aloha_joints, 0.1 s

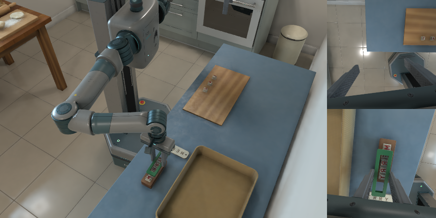R joints 102 93 -96 112 -88 96 -64, 408 -591 870, 0 1 -100, -99 13 0, 41. L joints -14 134 32 114 133 -83 39, 448 341 1113, 0 0 -100, 0 -100 0, 128. Torso joints 583. Base. Camera 678 -1167 1890, -26 62 -74, 93 37 -1
[-0.238, 2.332, 0.555, 1.995, 2.327, -1.448, 0.687, 1.00, 1.776, 1.627, -1.674, 1.952, -1.536, 1.669, -1.112, 0.32, 0.583, 0.000, 0.000, 0.000]

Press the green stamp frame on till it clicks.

[-0.236, 2.335, 0.557, 1.987, 2.332, -1.456, 0.684, 1.00, 1.765, 1.659, -1.672, 1.906, -1.557, 1.665, -1.191, 0.24, 0.579, 0.000, 0.000, 0.000]
